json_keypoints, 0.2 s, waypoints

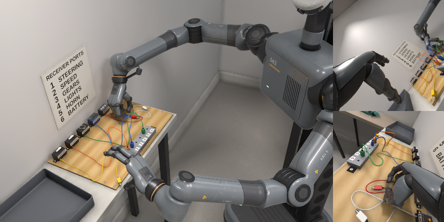R 619 -338 18, -26 16 -95, 81 58 -13, 4, tips 17 32 108, 25 61 109, 6 44 75, -13 40 67. L 741 67 151, 54 -68 -50, -3 58 -82, 96, tips 17 13 122, 29 -106 123, 6 -107 125, -18 -107 121. Camera 842 789 929, -26 -74 -62, -93 37 -5
{"right": {"points": [650.8, -356.7, 132.5, 609.6, -345.1, 19.8, 629.3, -331.0, 16.7], "thumb": [17.3, 31.5, 107.7], "index": [25.2, 61.0, 109.0], "middle": [5.6, 44.0, 74.8], "ring": [-13.1, 40.1, 66.6]}, "left": {"points": [676.5, 148.6, 210.9, 739.0, 100.4, 103.5, 742.6, 33.6, 198.2], "thumb": [16.9, 12.7, 121.9], "index": [29.1, -106.0, 123.5], "middle": [5.6, -106.9, 124.6], "ring": [-18.0, -107.0, 121.0]}}

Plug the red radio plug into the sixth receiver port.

{"right": {"points": [651.6, -357.2, 132.5, 610.0, -345.3, 19.9, 629.5, -331.3, 16.8], "thumb": [17.2, 31.3, 107.7], "index": [25.1, 60.9, 108.9], "middle": [5.6, 43.9, 74.4], "ring": [-13.4, 39.7, 66.7]}, "left": {"points": [676.6, 148.6, 210.8, 739.1, 100.4, 103.4, 742.7, 33.6, 198.1]}}
